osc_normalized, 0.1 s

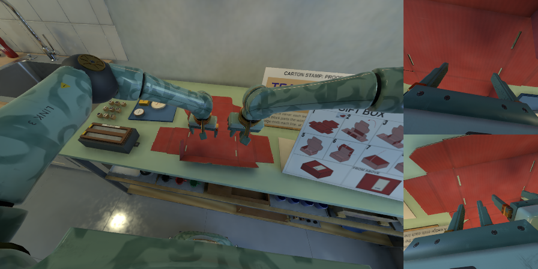R 507 -100 108, 23 9 -97, -6 100 8, 29. L 556 37 38, 19 -4 -98, 11 99 -2, 100. Base. Head 6 52. Camera 153 7 538, 62 6 -78, 10 -100 0

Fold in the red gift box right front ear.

[-0.086, -0.090, 0.002, 0.005, -0.055, -0.008, 0.69, -0.002, -0.009, -0.034, 0.000, 0.000, 0.000, -0.96, 0.000, 0.000, 0.000, 0.000, 0.000]
